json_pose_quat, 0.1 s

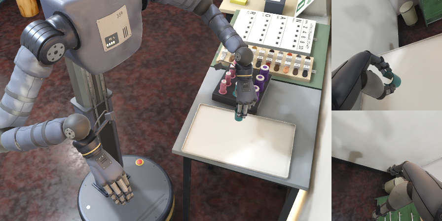R 405 -304 283, 0 0 -100, 100 0 0, 96, tips 15 -12 123, 21 106 124, 4 106 125, -13 107 122, -28 104 102. L 444 314 135, 0 0 -100, -71 71 0, 27, tips 15 -24 124, 23 -66 125, 7 -66 125, -10 -40 58, -21 -40 53. Base. Camera 946 -647 1234, -48 50 -72, 74 67 -3
{"right": {"position": [0.405, -0.304, 0.283], "rotation": [0.001, -0.707, -0.707, 0.000], "gripper": 0.096, "thumb": [0.015, -0.012, 0.123], "index": [0.021, 0.106, 0.124], "middle": [0.004, 0.106, 0.125], "ring": [-0.013, 0.107, 0.122], "little": [-0.028, 0.104, 0.102]}, "left": {"position": [0.444, 0.314, 0.135], "rotation": [0.001, -0.382, 0.924, 0.000], "gripper": 0.027, "thumb": [0.015, -0.024, 0.124], "index": [0.023, -0.066, 0.125], "middle": [0.007, -0.066, 0.125], "ring": [-0.010, -0.040, 0.058], "little": [-0.021, -0.040, 0.053]}, "base": [0.000, 0.000, 0.000]}

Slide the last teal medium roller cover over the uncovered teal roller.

{"left": {"position": [0.415, 0.357, 0.147], "rotation": [0.002, -0.446, 0.895, 0.001], "gripper": 0.013, "thumb": [0.018, -0.053, 0.114], "index": [0.021, -0.051, 0.120], "middle": [0.006, -0.053, 0.119], "ring": [-0.010, -0.041, 0.058], "little": [-0.021, -0.041, 0.052]}}
